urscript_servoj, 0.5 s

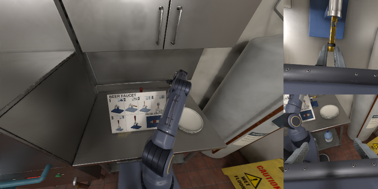R joints -2 -22 -8 106 33 88 96, 281 -170 424, 17 81 -56, 98 -20 0, 110. L joints 48 46 -21 43 -13 75 -54, 312 753 103, -25 16 -96, -3 98 17, 15. Torso joints 576. Base. Head 84 42. Camera -20 85 706, 8 74 -67, 99 -10 0
servoj([-0.0418, -0.3834, -0.1423, 1.8466, 0.5712, 1.5443, 1.6679]) # right
rq_move(0) # right
servoj([0.8407, 0.7948, -0.3614, 0.7568, -0.2210, 1.3015, -0.9354]) # left
rq_move(221) # left
set_torso([0.576])
set_base([0.000, 0.000, 0.0000])
set_head([1.4668, 0.7324])

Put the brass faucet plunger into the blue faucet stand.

servoj([0.8456, 0.7796, -0.3634, 0.7845, -0.2234, 1.2864, -0.9421]) # left
rq_move(255) # left
set_base([0.000, 0.000, 0.0006])
